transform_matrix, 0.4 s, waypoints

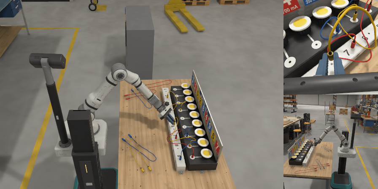R 51 -633 123, -46 -65 -60, -82 58 0, 12. Base. Camera -1344 -327 1480, 79 -4 -62, -4 -100 1
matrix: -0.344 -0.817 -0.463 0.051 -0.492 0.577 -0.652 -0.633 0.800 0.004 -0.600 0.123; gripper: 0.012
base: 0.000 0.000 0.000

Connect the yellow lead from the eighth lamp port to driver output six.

matrix: -0.341 -0.821 -0.458 0.049 -0.493 0.571 -0.657 -0.636 0.800 0.002 -0.600 0.117; gripper: 0.000
